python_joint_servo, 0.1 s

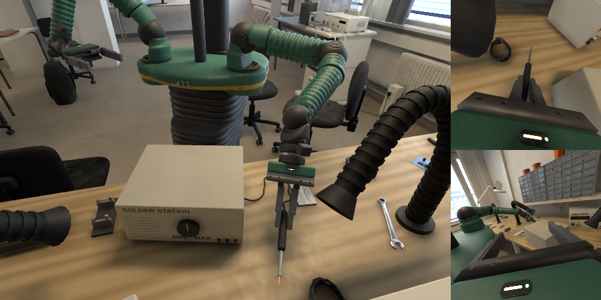R joints 72 33 24 126 49 91 25, 341 -209 1058, 24 97 -7, 97 -24 2, 110. L joints 85 94 74 103 55 -37 41, 598 450 798, 69 6 -72, 8 -100 0, 17. Torso joints 598. Base. Camera 990 443 1288, -76 -27 -59, -32 95 -1
right.servo_j([1.256, 0.575, 0.419, 2.203, 0.857, 1.587, 0.432])
right.gripper.move(0.110)
left.servo_j([1.478, 1.634, 1.296, 1.796, 0.952, -0.654, 0.718])
left.gripper.move(0.017)
torso.move(0.598)
base.move(0.000, 0.000, 0.000)

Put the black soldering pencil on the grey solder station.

right.servo_j([1.255, 0.577, 0.419, 2.202, 0.857, 1.585, 0.431])
left.servo_j([1.489, 1.618, 1.302, 1.815, 0.967, -0.658, 0.718])
left.gripper.move(0.000)
